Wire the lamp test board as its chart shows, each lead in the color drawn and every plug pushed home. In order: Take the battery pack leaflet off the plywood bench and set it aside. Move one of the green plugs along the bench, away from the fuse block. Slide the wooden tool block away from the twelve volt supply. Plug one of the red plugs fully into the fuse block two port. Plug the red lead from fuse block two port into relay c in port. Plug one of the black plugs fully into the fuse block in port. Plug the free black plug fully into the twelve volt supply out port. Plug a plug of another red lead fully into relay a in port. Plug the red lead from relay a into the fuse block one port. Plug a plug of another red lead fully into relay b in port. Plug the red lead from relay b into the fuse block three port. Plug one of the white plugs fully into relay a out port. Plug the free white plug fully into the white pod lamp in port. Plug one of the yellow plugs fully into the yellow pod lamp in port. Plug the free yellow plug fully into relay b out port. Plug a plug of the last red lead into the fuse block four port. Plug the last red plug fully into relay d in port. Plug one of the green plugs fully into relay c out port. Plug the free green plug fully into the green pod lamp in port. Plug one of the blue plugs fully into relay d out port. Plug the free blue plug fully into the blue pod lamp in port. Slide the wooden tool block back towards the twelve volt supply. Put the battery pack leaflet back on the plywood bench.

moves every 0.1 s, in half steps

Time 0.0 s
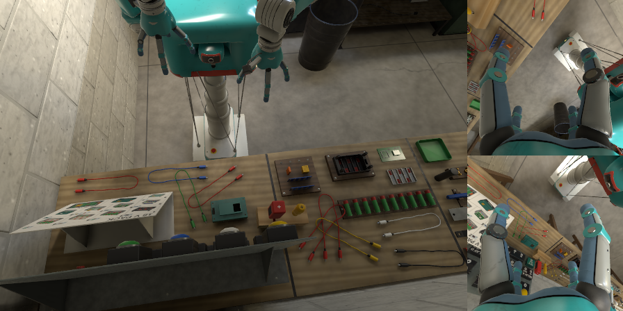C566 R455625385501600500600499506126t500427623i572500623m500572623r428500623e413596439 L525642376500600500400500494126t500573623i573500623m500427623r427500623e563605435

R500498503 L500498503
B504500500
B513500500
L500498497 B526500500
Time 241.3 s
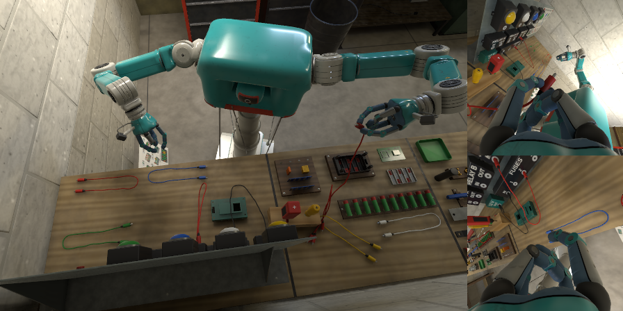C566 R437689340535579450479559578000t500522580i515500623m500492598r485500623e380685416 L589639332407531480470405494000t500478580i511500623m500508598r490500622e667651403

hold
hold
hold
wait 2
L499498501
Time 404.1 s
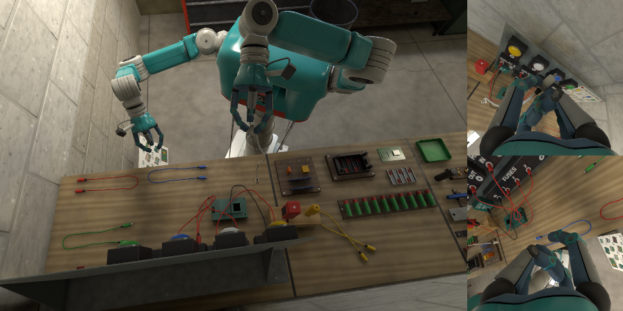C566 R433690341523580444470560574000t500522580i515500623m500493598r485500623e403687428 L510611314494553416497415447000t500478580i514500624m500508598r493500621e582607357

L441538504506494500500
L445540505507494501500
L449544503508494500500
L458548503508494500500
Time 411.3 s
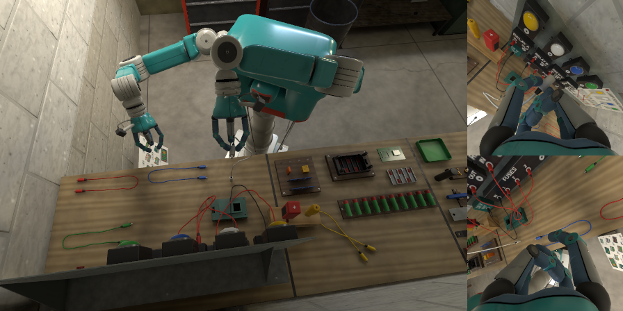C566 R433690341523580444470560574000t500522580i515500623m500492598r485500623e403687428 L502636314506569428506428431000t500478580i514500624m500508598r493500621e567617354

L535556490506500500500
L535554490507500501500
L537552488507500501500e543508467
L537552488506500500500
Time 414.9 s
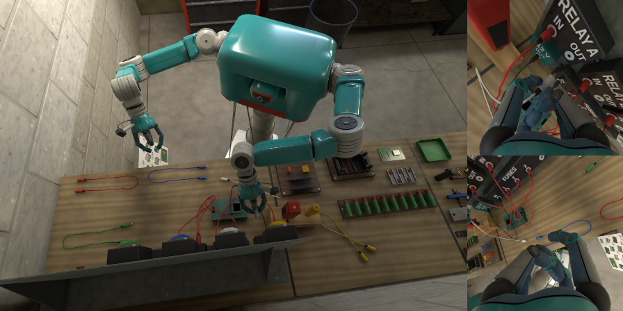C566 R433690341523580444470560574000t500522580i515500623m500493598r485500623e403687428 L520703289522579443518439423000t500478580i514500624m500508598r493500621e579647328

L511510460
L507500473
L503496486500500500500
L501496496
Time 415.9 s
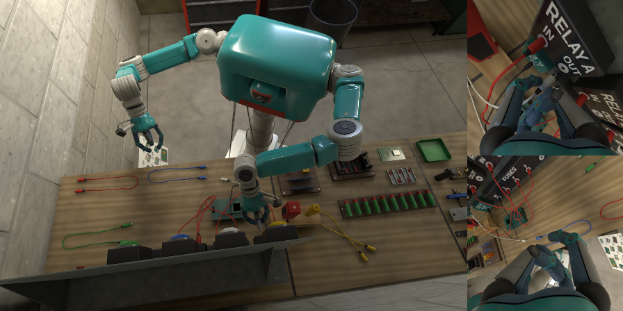C566 R433690341523580444470560574000t500522580i515500623m500493598r485500623e403687428 L522706280522579443519439423000t500478580i514500624m500508598r493500621e580650327

L500496494501498499500
L500496494503498500500
L500496494
L501496493
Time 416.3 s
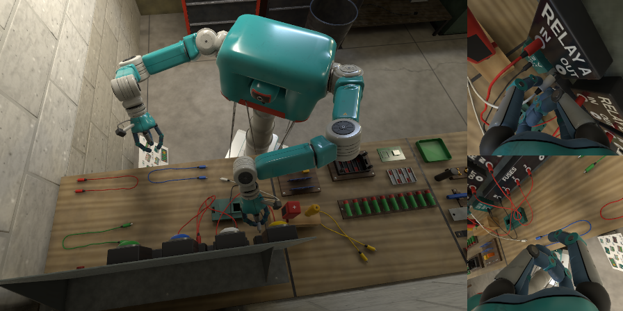C566 R433690341523580444470560574000t500522580i515500623m500492598r485500623e403687428 L522706279523580444519440422000t500478580i514500624m500508598r493500621e579650327

L501496493503500500500
L500496494
L500496494
L501498493
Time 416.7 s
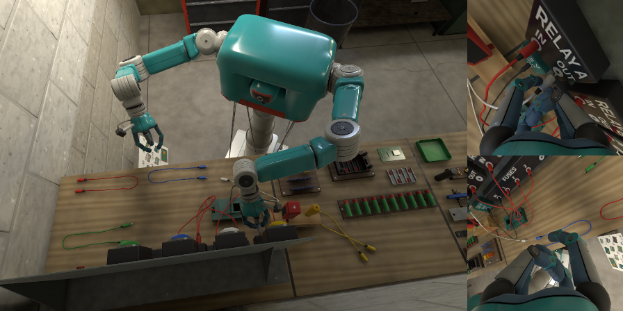C566 R433690341523580444470560574000t500522580i515500623m500493598r485500623e403687428 L522705277523581445519441421000t500478580i514500624m500508598r493500621e578651327

L503498491
hold
hold
hold
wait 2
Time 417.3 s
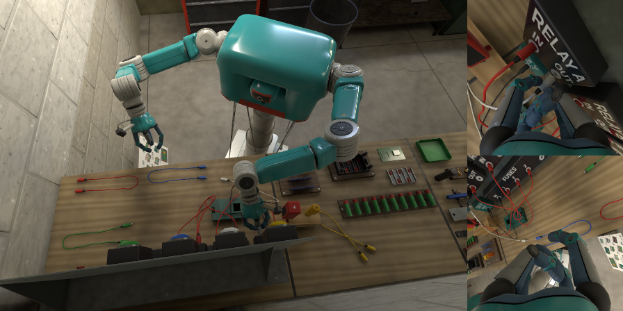C566 R433690341523580444470560574000t500522580i515500623m500492598r485500623e403687428 L522706276523581445519441421000t500478580i514500625m500508598r493500621e578651327

L501496499
hold
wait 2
L501498499
L503498497
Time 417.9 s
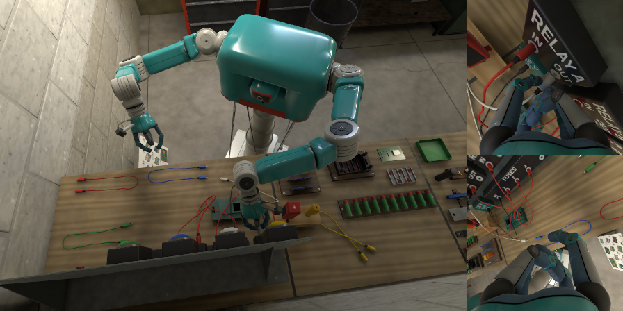C566 R433690341523580444470560574000t500522580i515500623m500493598r485500623e403687428 L522705276523581445519441421000t500478580i515500625m500508598r493500621e578651327

hold
L503498497
hold
hold
hold
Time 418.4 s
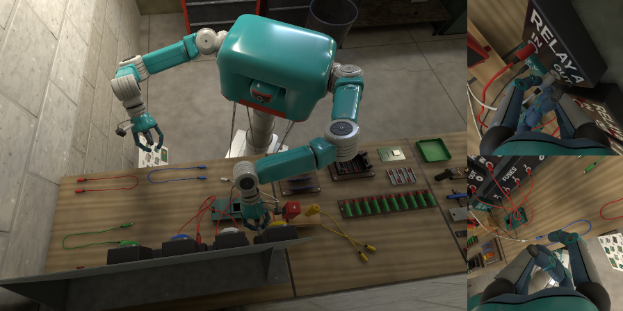C566 R433690341523580444470560574000t500522580i515500623m500492598r485500623e403687428 L522705275523581445519441421000t500478580i515500625m500508598r494500621e578651327

L503498494500498503500
L504498493499498507500
L506496494497500517500
L507496493496500527500
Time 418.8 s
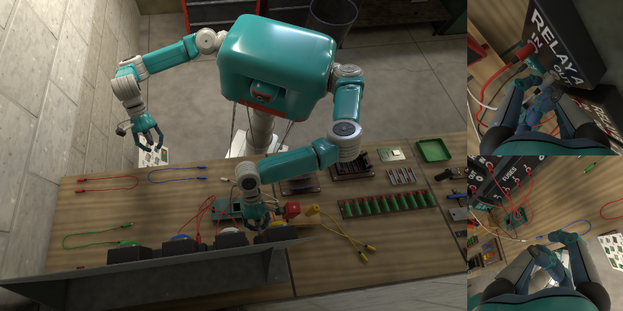C566 R433690341523580444470560574000t500522580i515500623m500493598r485500623e403687428 L523705275518582445523442422000t500478580i515500625m500508598r494500620e581651326

L510498493495500534500
L507498493495500531500
L504498493499500507500
L500500492503500480500
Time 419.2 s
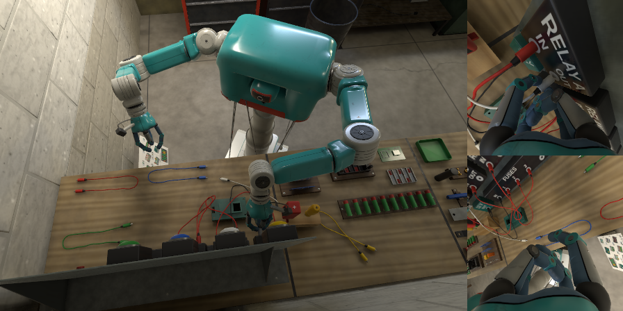C566 R433690341523580444470560574000t500522580i515500623m500493598r485500623e403687428 L523705275504582443532445423000t500478580i515500625m500508598r494500620e589650324

L498500490504498465500
L500500492504498465500
L501498493503500477500
L504498493500500492500
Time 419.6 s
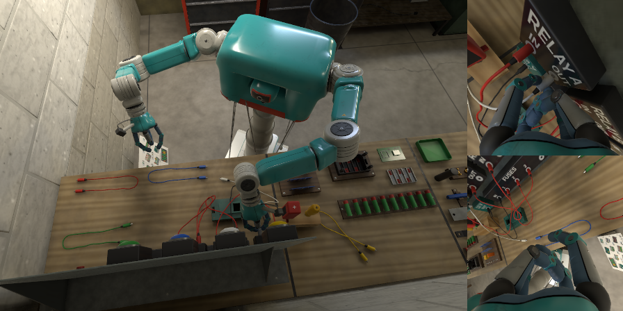C566 R433690341523580444470560574000t500522580i515500623m500493598r485500623e403687428 L522706274521581446521442421000t500478580i516500625m500508598r495500620e578652327

hold
hold
Li498500497m500508494r498500500
Li506500499m500509489r491500500
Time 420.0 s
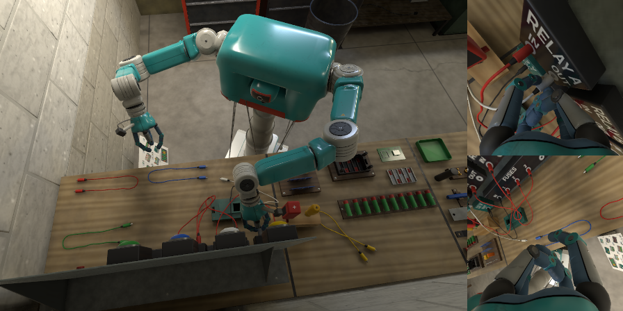C566 R433690341523580444470560574000t500522580i515500623m500493598r485500623e403687428 L522706274523581446519442421000t500478580i516500625m500508598r495500620e578652327

Li509500499
Li508500498r491500499
Li500500499r490500502
Li495500499r494500503
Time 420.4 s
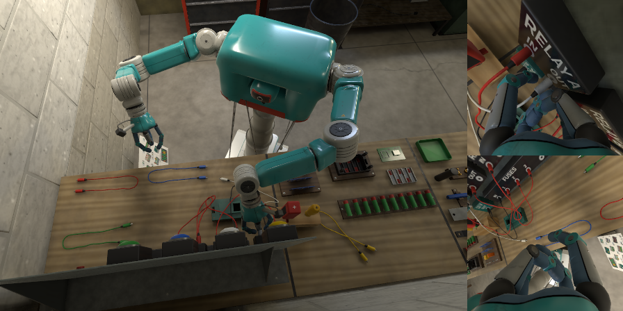C566 R433690341523580444470560574000t500522580i515500623m500492598r485500623e403687428 L523706273523581446520441421000t500478580i523500623m500508598r485500619e578652327

Li494500501r498500504
hold
Li497500500r502500501
hold
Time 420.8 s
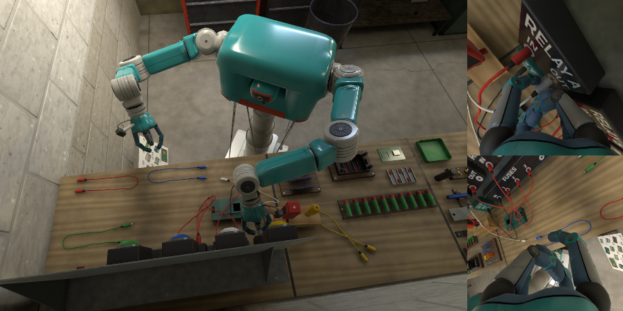C566 R433690341523580444470560574000t500522580i515500623m500493598r485500623e403687428 L523706273523581446520441421000t500478580i518500624m500508598r482500623e578652327

hold
L501496507500504500500
L503498511500510500500
L503498511497512500500
L503498511497512500500
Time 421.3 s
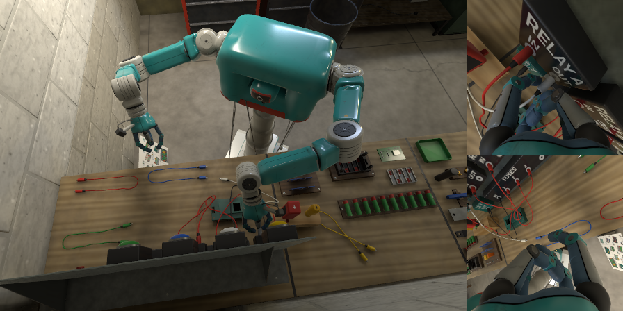C566 R433690341523580444470560574000t500522580i515500623m500492598r485500623e403687428 L523706275520580444515441421000t500478580i517500623m500508598r483500623e581651326

L503498511499512499500e517486500
L503498511500514500500
L503496511499512501500
L503496508499508501500
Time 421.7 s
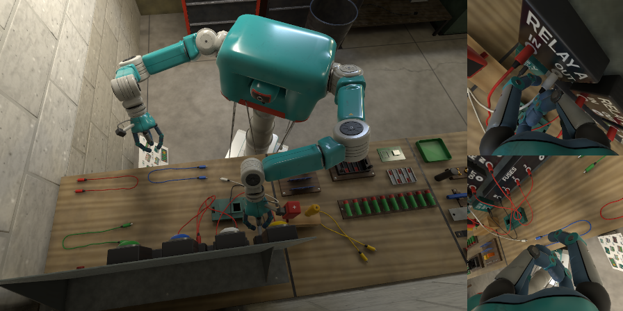C566 R433690341523580444470560574000t500522580i515500623m500493598r485500623e403687428 L523706276515580442508440420000t500478580i517500623m500508598r483500623e584649326

L500498506500504500500
L500498503
hold
hold
Li491500500r509500500
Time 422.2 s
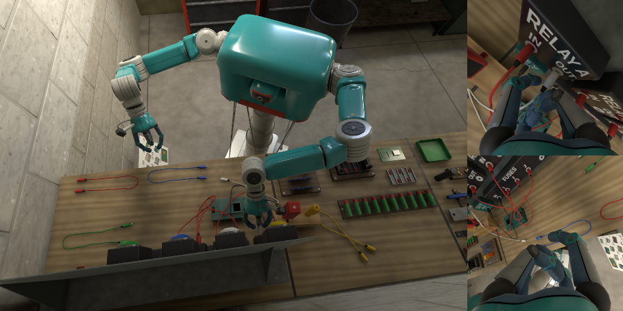C566 R433690341523580444470560574000t500522580i515500623m500493598r485500623e403687428 L523706277513580441506440420000t500478580i517500623m500508598r483500623e585648326

Li481500490r518500490
Li481500489r519500489
Li482500488r518500488
Li483500488r517500488
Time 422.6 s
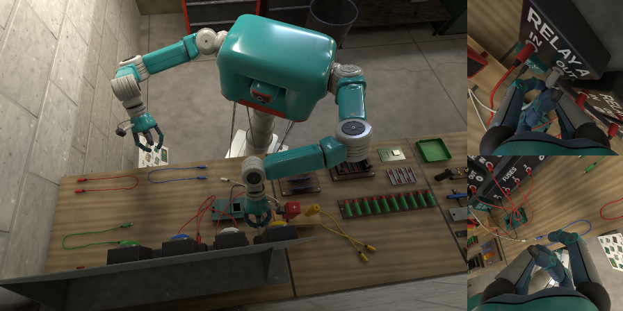C566 R433690341523580444470560574000t500522580i515500623m500493598r485500623e403687428 L523706277513580441506440420000t500478580i508500620m500508598r491500620e585648326

hold
hold
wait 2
L501496496
L503498491499500501500
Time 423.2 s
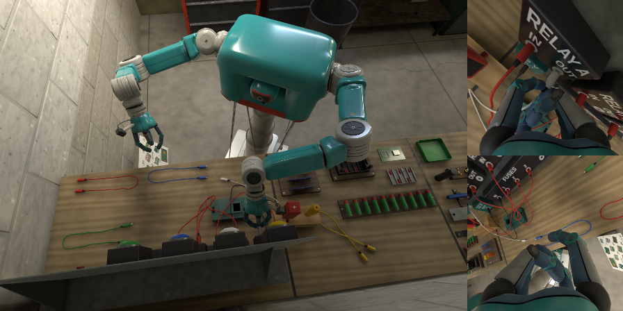C566 R433690341523580444470560574000t500522580i515500623m500492598r485500623e403687428 L523706277513580441506440420000t500478580i508500620m500508598r491500620e585648326

L504498487496500507500
L505498486496500516500
L507496484496500524500
L508498483496500527500
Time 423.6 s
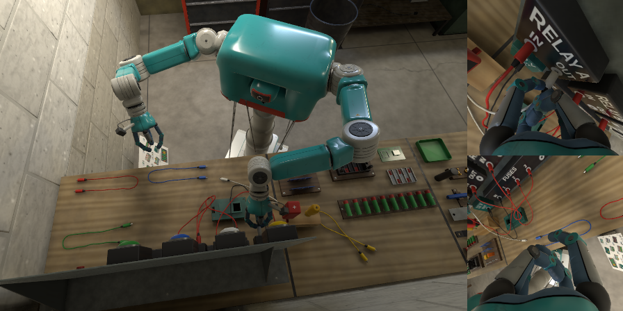C566 R433690341523580444470560574000t500522580i515500623m500493598r485500623e403687428 L523706277503580440513440421000t500478580i508500620m500508598r491500620e590649324

L510498484495500528500
L508500489496500527500
L506498491
L506498491497498506500
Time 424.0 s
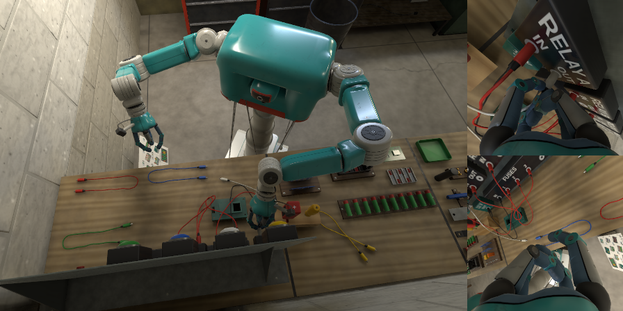C566 R433690341523580444470560574000t500522580i515500623m500493598r485500623e403687428 L524706276491578438521441422000t500478580i508500620m500508598r491500620e598649323

hold
hold
L504496487500498494500
L504496484501498487500
